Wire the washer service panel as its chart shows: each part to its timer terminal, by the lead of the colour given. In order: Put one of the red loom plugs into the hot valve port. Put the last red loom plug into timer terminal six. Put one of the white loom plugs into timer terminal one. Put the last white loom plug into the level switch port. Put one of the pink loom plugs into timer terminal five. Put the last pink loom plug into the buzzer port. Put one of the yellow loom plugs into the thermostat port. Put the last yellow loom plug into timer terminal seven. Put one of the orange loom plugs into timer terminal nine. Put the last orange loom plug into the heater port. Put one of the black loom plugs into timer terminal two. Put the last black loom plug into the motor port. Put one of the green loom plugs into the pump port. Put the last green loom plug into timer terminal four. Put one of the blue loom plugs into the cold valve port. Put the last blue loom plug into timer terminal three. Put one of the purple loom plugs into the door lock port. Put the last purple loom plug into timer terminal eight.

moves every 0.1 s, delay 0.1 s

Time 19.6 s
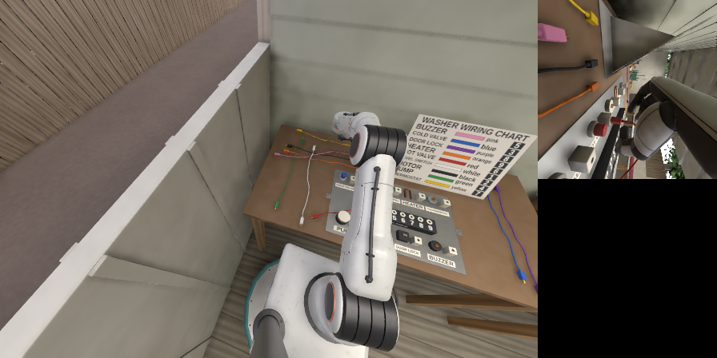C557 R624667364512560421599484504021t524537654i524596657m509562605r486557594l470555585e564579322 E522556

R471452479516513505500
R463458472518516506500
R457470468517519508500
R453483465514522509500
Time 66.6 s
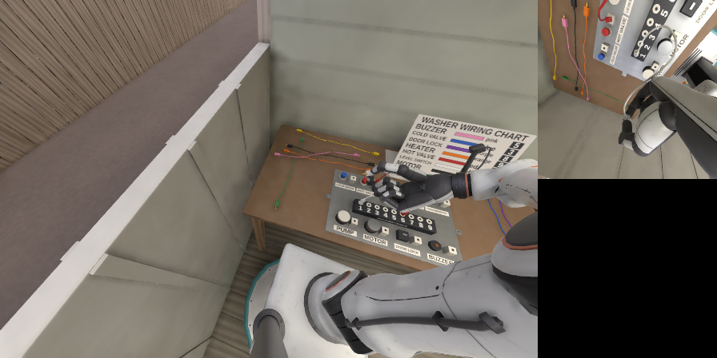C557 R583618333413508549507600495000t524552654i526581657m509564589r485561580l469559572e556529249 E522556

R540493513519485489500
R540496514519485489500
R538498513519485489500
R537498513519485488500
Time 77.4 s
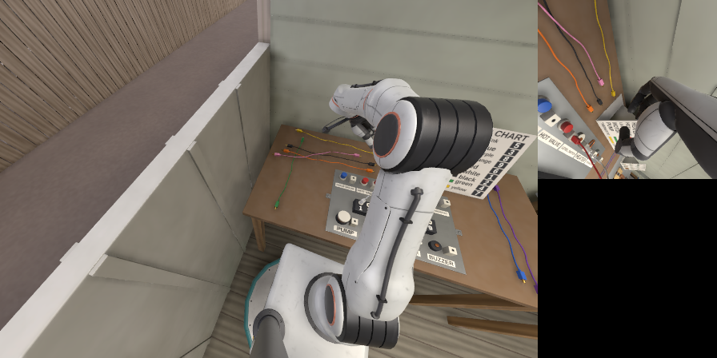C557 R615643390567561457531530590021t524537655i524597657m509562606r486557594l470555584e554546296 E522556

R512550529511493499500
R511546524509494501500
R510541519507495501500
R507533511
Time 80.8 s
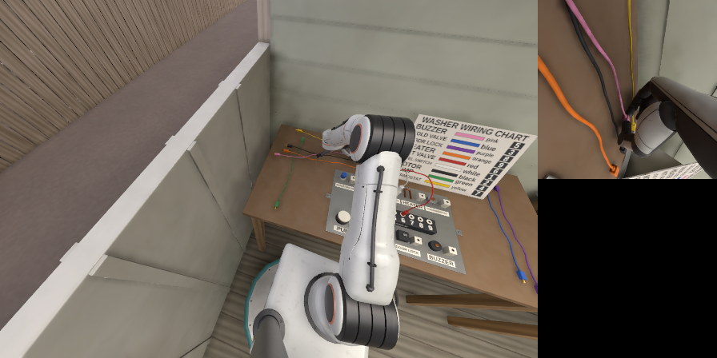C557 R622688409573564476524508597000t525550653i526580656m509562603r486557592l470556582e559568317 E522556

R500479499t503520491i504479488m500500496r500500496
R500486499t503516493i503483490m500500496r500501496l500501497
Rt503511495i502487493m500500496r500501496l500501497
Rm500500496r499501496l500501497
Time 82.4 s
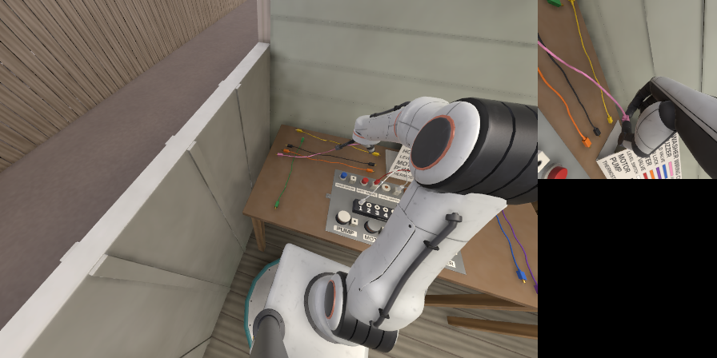C557 R618653396559581500507494600000t524550654i526579657m509564588r485561580l469560572e559536279 E522556

R493454461511491519500t505526486
R489463457509491520500
R482478454505490520500
R470490458500488520500
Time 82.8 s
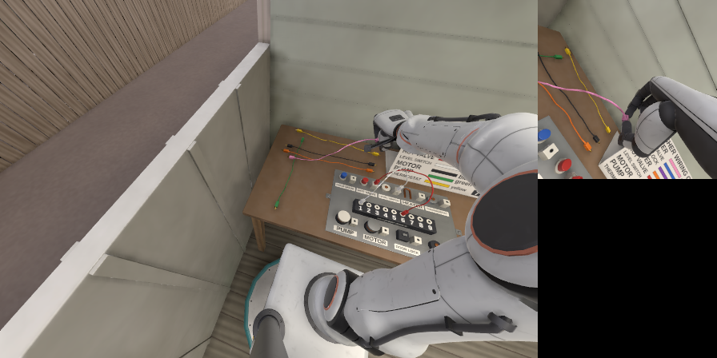C557 R612631380531592525496475597000t524550654i527579657m509564588r485561580l469560572e553529253 E522556

R460497462496486520500
R454502467493485519500
R452502470492483519500
R451501471490482517500
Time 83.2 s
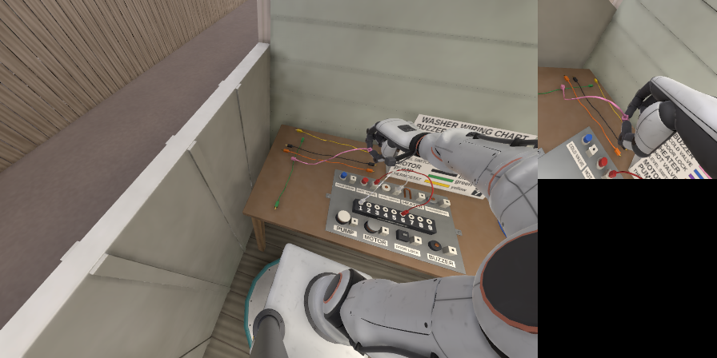C557 R594628364499596526484474595000t524550654i527579657m509564588r485561580l469560572e548529243 E522556

R451501472489482516500
R450501472489481514500
R453501471488481513500
R467501466488485512500
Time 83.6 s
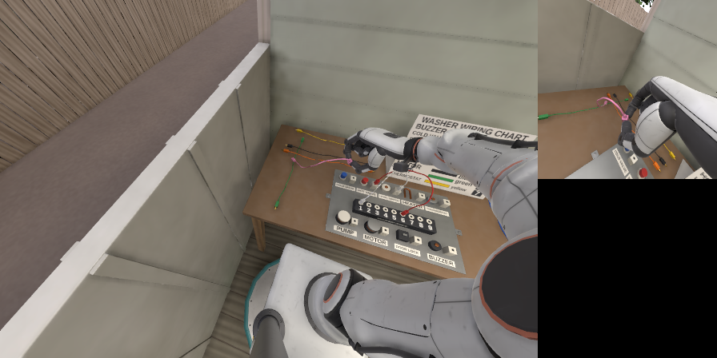C557 R571628350474596509464481591000t524550654i527579657m509564588r485561580l469560572e547529243 E522556

R488501463489491511500
R520501469490499510500
R547501479491505508500
R560502484492507507500
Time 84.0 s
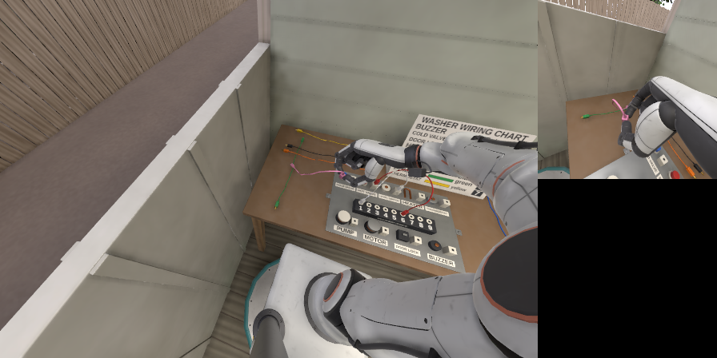C557 R566628335460591491455488588000t524550654i527579657m509564588r485561580l469560572e550529245 E522556

R562502485493508506500
R562502486494508504500
R561504486495507503500
R559510486495507503500
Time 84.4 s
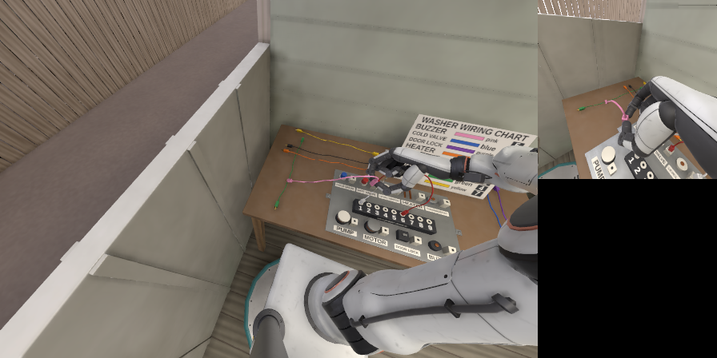C557 R591629328450586489467493594000t524550654i527579657m509564588r485561580l469560572e563530254 E522556

R556519487495507504500
R543536491494504507500
R528552494493501510500
R514562498493499510500
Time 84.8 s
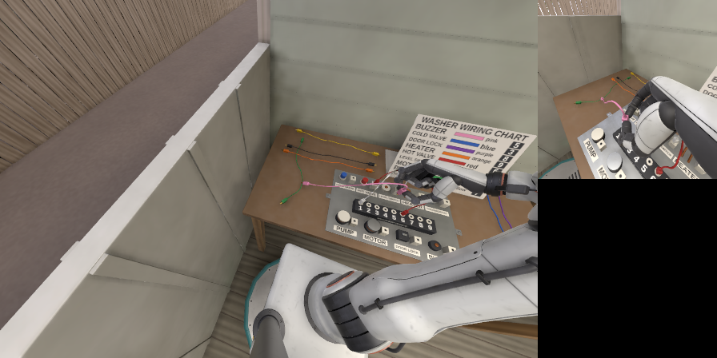C557 R612634324444582490476496597000t524550654i527579657m509564588r485561580l469560572e582537261 E522556

R506562500495498508500t504527486i505473482
R507558501497499505500
R514550502
R525532503501501496500
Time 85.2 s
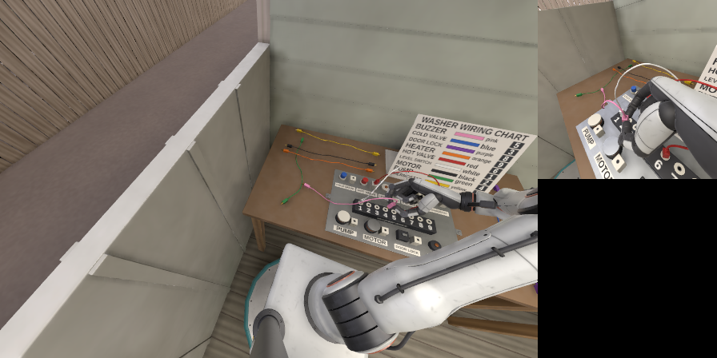C557 R618663323431570481475501597000t523550654i526579658m509564588r485561580l469560572e603553270 E522556

R533513503503501493500
R531502503503501492500
R523500502502501494500
R512500501501500496500
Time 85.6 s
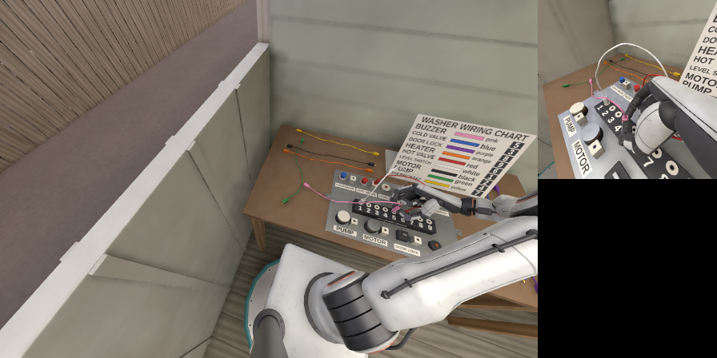C557 R631672325436575484476500597000t523550654i526579658m509564588r485561580l469560572e611561272 E522556

Rt505525487i505474483
Ri505475483r500501499
Rt504521490i504478487m500501498r500501498l500501499
Rt503517493i503482490r500501497l500501498
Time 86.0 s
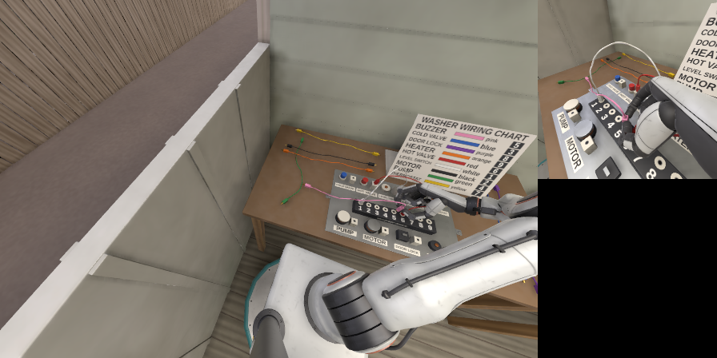C557 R634672325438577485476500597000t523550654i526579658m509564588r485561580l469560572e611561271 E522556

Rt503513495i503485492r500501498
R499499500m500500501r500501500l501499500
R498499500
hold
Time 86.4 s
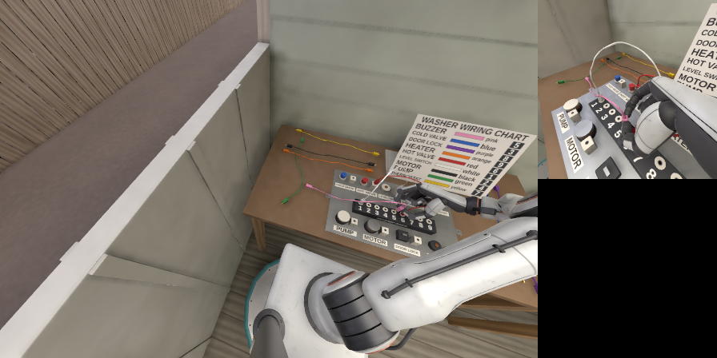C557 R634672325438577485476500597000t523550655i528579658m509565587r486562578l468560570e611561272 E522556

Rt503514494m500499501r500499501l500500501
hold
hold
R498502500501500500500
R497505501502500500500
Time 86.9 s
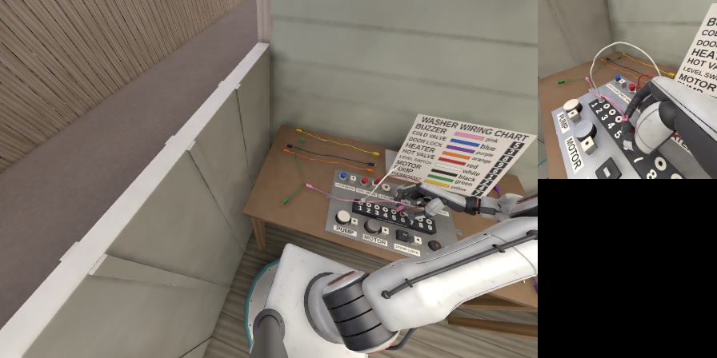C557 R634672325438577485476500597000t523550655i527579658m509564588r486561579l468560572e611561272 E522556

R498506501
R499504500
R499504500
R499505499
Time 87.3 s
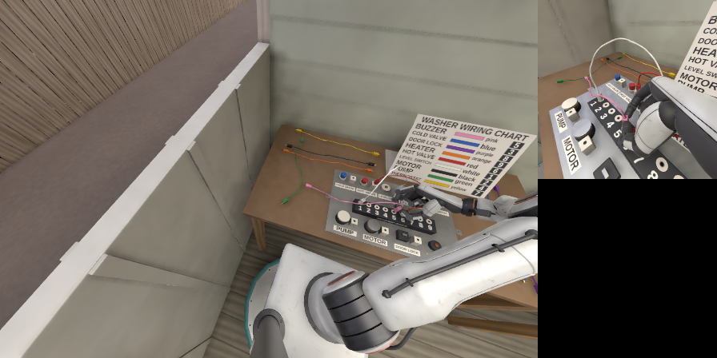C557 R633675326438577486476498597000t523550655i527579658m509564588r486561579l468560572e612562272 E522556

hold
Rt503516492i502483490
Rt504519491i503481488l501500501
Rt504522489i504479486
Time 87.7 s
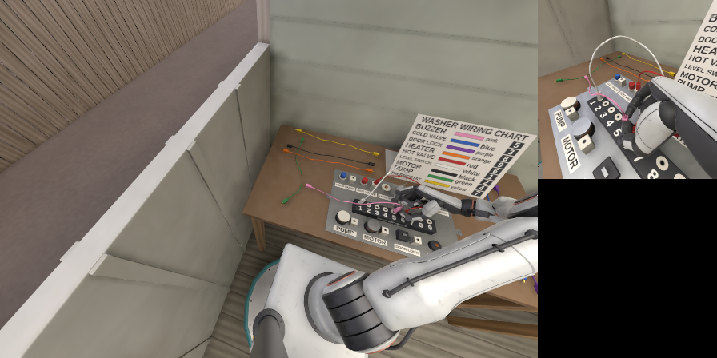C557 R634676326438577486476498597000t524550655i527579658m509564588r486561579l468560572e613563272 E522556

Rt504525487i505476484
R499500500t505527485i506474482
Rt505528484i506473481
hold
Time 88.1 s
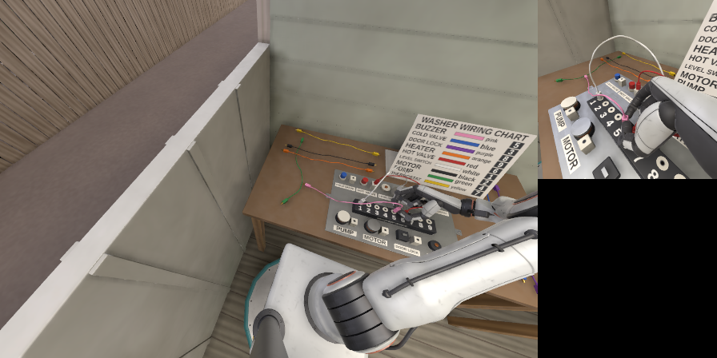C557 R634676326438577486476498597000t524550655i526579658m509564588r486561579l468560572e612563272 E522556

hold
R499504499
R499508499
R498509498
R498510498
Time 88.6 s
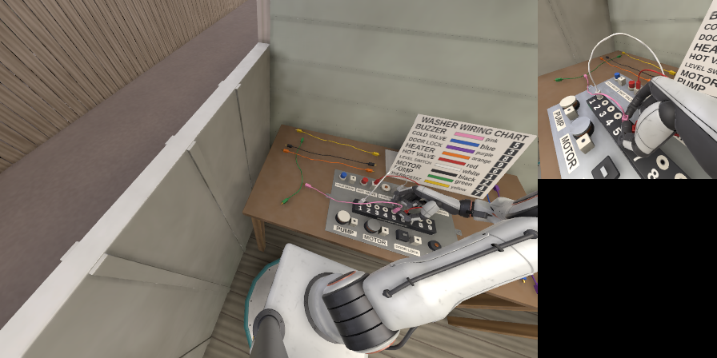C557 R634677326438577486476498597000t524550654i526579658m509564588r486561579l468560572e613564272 E522556

R498508498
R498508497
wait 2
R498503499
R499499500
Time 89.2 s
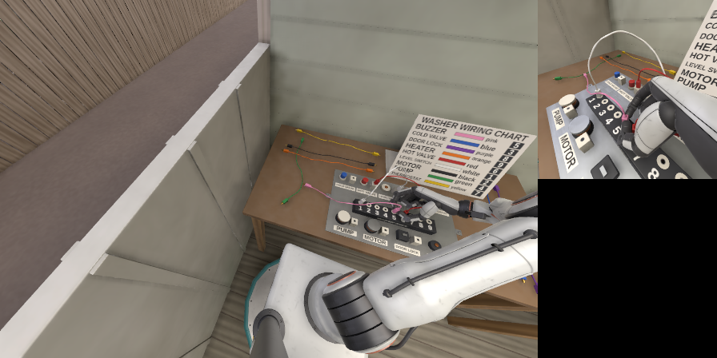C557 R634678326439578486476498597000t525550654i526579658m509564588r486561579l468560572e614564273 E522556

R499498500
R499497500
Rt503525487i505476484r499501499l501500499
Rt503521490i504480487m500501499r499501498l500500499
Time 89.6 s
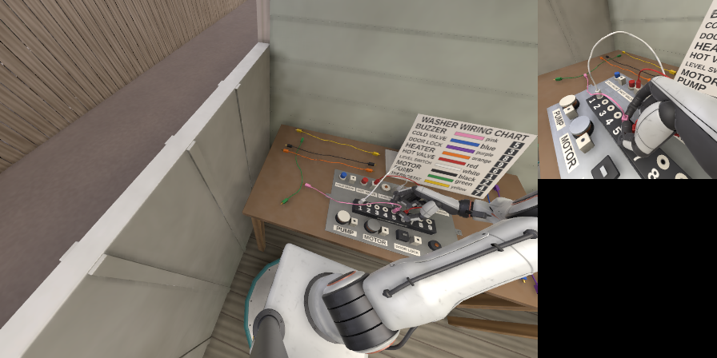C557 R633678326438577486476498597000t524550655i526579658m509564588r486562579l469560572e613564272 E522556

hold
Rt504523488i505477485r500500499
Rt503519491i504481489m500500501r500500501
Rt501507497i501493496r500500501
R499499500t500499500i500501500m500499500r500501500
Rm500500499r500500499
Rt500498500i500502500
Rt500498500i500502500
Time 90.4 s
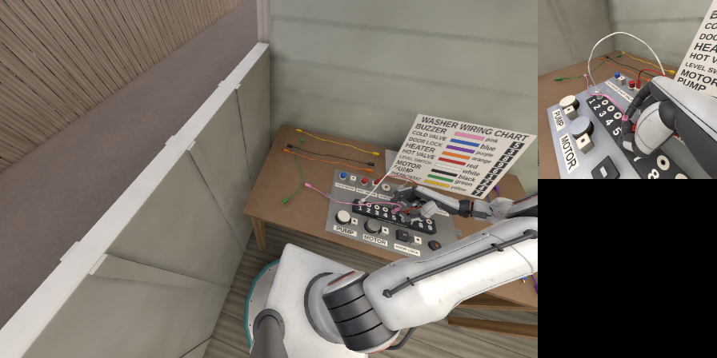C557 R633678326438577486476498597003t524548655i526581658m509565588r486562578l468560571e613564272 E522556

R499500499t500495500i499507499m500499503r500499502l500499502
Rt500489500i498512498m500499508r500495505l501499504
Rt500488500i498513499m500499508r500499507l502497508
Rt500493500m500500508r500497506l501498505
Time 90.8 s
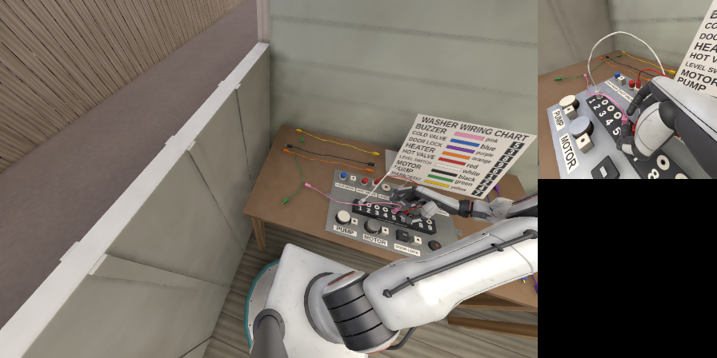C557 R633678326438577486476498597016t523539655i524591657m509564593r486558582l468558574e613564272 E522556

Rt500499500m500500508r500499509l501498507
Rm500499507l501499506
Ri500500499m500499505l501499504
Rm500499503r500500502l501500502
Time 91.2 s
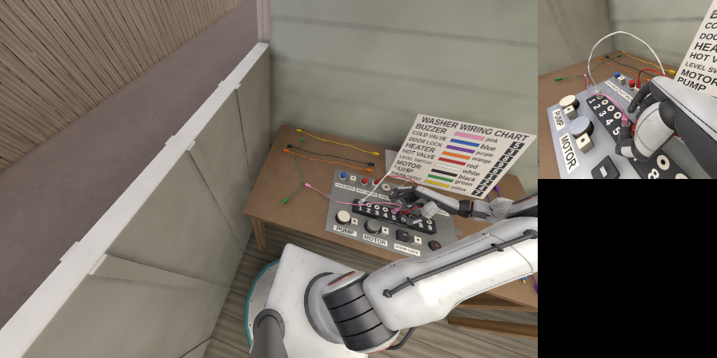C557 R633678326438577486476498597022t523536655i524597657m509563603r486557592l469556583e613564272 E522556

hold
Rr500500501
hold
R500497500
R504489501500501499500
R505480501501501498500
R491476499500501501500
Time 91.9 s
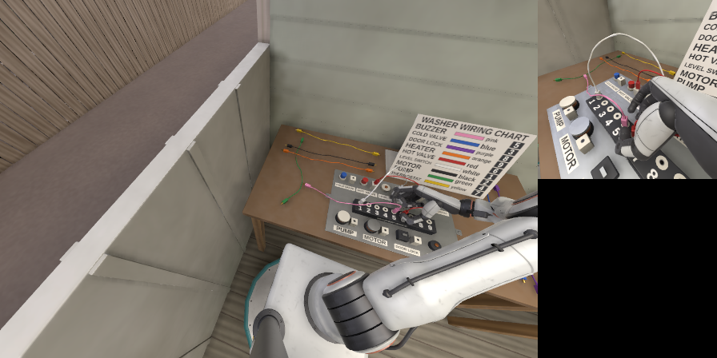C557 R634676326438578486476498597022t523536655i524596656m509562605r486557594l470556584e613563272 E522556

R476473498498500504500t500501500
R477460501499499501500
R485446503502497497500
R487443504508492491500
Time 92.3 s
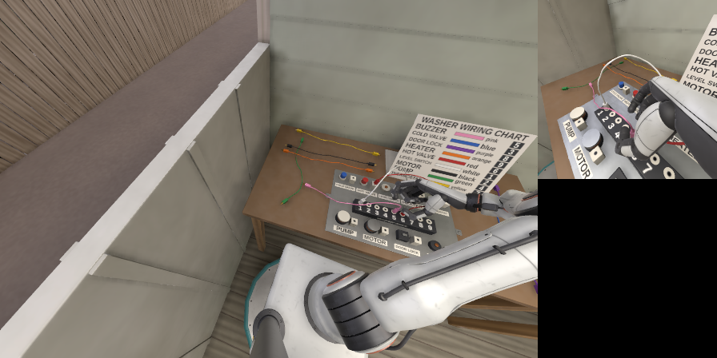C557 R628663326438577486477499597021t524537655i524596656m509562605r486557594l470556584e605554270 E522556

R483448505513487486500
R478454506514484485500
R475462507514482486500
R471471510514480487500
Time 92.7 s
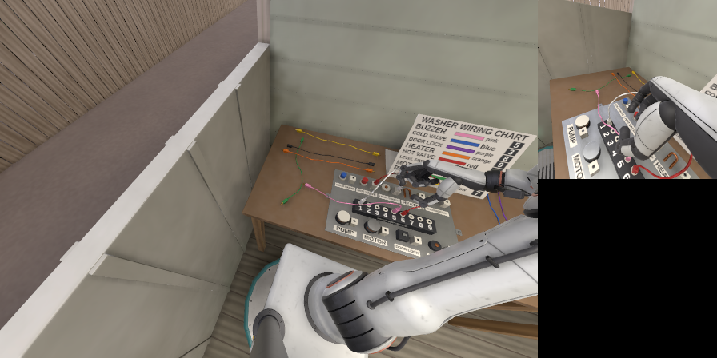C557 R624643328453588490462491592021t524537655i524596656m509562605r486557594l470556584e587540265 E522556

R467478511513478488500
R465486512512477490500
R464492513512477492500
R464496513513476494500
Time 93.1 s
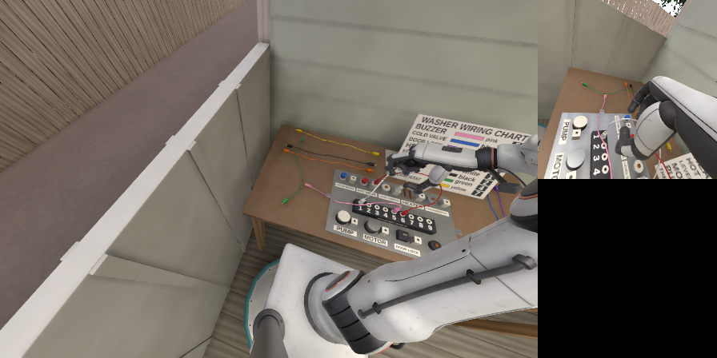C557 R610631334477597499430484570021t524537655i524596656m509562605r486557594l470556584e574534262 E522556

R465498512513475495500
R466500512513475495500
R467501512513476495500
R467500512513476495500
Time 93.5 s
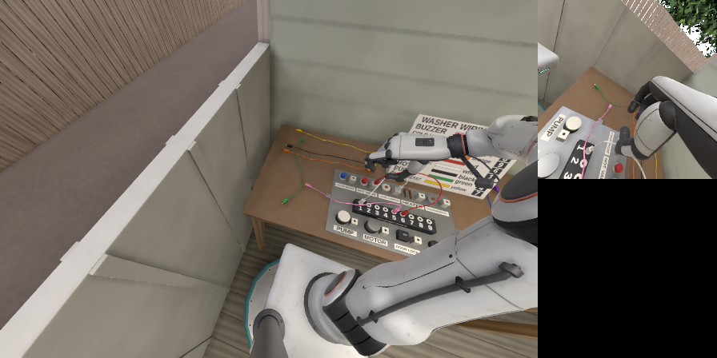C557 R595630340485598511408482536021t524537655i524596656m509562605r486557594l470556584e567532262 E522556

R467500512514476496500
R468501511514477497500
R469501511514476497500
R468501512514476498500
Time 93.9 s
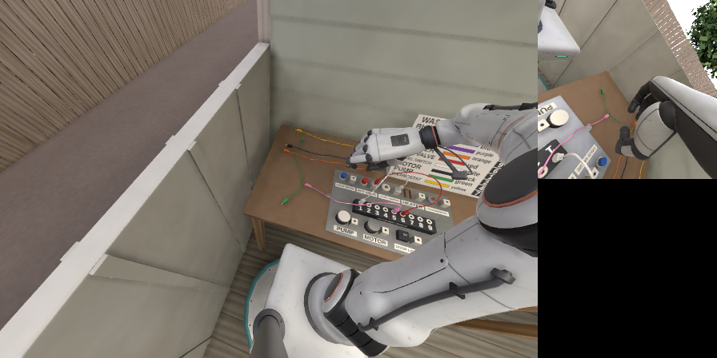C557 R581630347486596526401486498021t524537655i524596656m509562605r486557594l470556584e563532262 E522556

R469502512514476499500
R469505512513476500500
R469509513513476501500
R471518513513475502500
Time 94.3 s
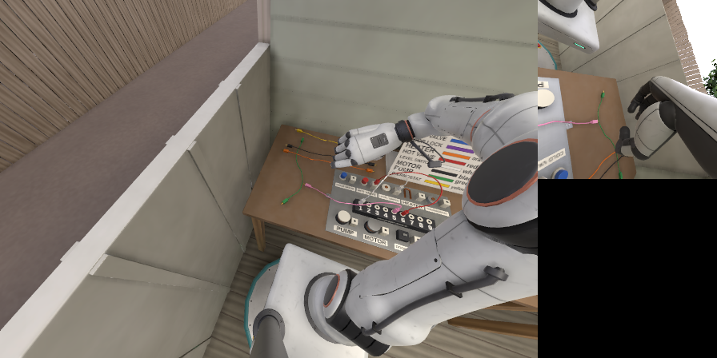C557 R567631353477589539409494459021t524537655i524596656m509562605r486557594l470556584e561532265 E522556

R473528512512475504500
R478541511510476507500
R484552510509478509500
R488558509509480510500
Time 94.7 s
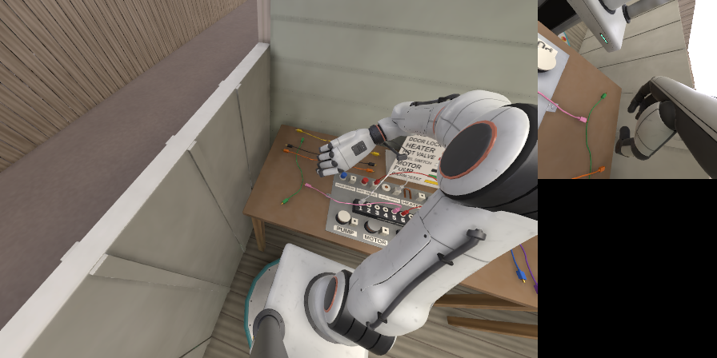C557 R554643359456580541431500427021t524537655i524596656m509562605r486557594l470556584e564537278 E522556

R490559507508482510500
R491554505506486508500
R493546503504491505500
R496536501502496502500
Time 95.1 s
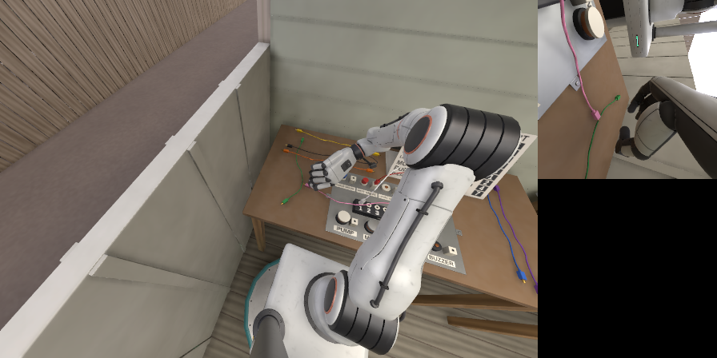C557 R547668362433566534454500411021t524537655i524596656m509562605r486557594l470556584e572552300 E522556

R499526500
R501513500
R501503499
hold
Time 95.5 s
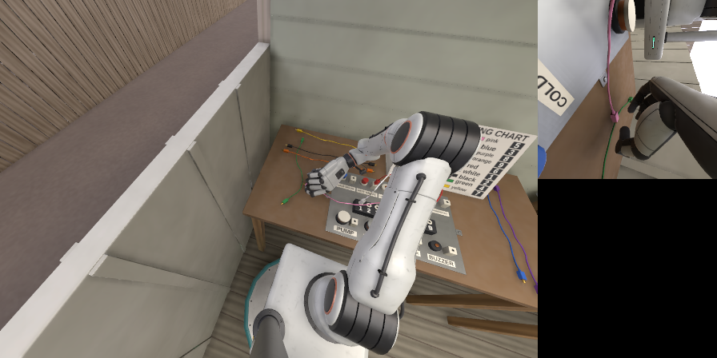C557 R546680362430564532458500409021t524537655i524596656m509562605r486557594l470556584e574560307 E522556

hold
hold
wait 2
R501499499
hold
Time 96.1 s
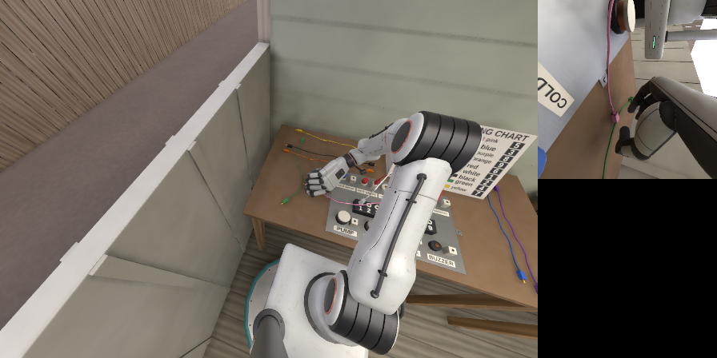C557 R546680362431564533457500410021t524537655i524596656m509562605r486557594l470556584e574560306 E522556

hold
hold
R501505499501502500500t501505500i501495500
R502511499501505500500
R503513499500504501500i501495500
